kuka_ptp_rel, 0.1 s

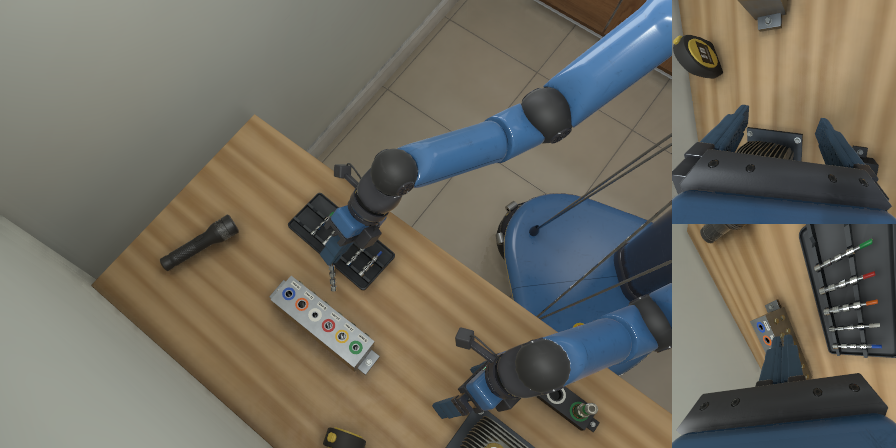R joints -21 44 66 6 -73 -99, 748 62 109, 53 31 -79, -69 -40 -61, 4. L joints 15 15 115 5 -107 110, 550 325 80, 39 2 -92, -77 -54 -34, 94. Torso joints 635. Camera 732 419 1207, 0 -35 -94, -99 10 -4

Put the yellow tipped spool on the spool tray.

R: PTP_REL {A1 1.68, A2 -0.80, A3 0.62, A4 1.83, A5 -0.25, A6 4.42}
R: GRIP(0.0)
